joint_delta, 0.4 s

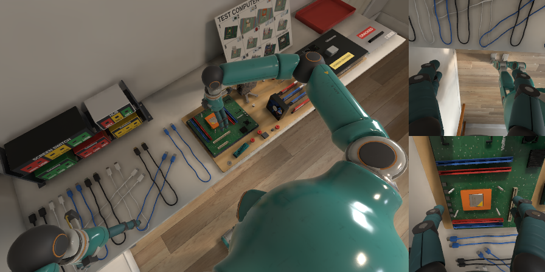R joints 96 50 -69 93 86 -90 -116, 521 -113 72, 0 0 -100, -100 -1 0, 125, tips 0 -71 147, 12 72 147, -12 72 147. L joints 53 136 -31 131 -53 71 -65, 303 384 218, 0 0 -100, 0 -100 0, 126, tips 0 75 145, 12 -74 147, -12 -74 147. Torso joints 427. Base. Camera 165 144 795, 38 -21 -90, -58 -81 -5

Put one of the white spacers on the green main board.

R507523504516514494513490t500506498i500491500m500491500 L501501500501501500500500 B500500500
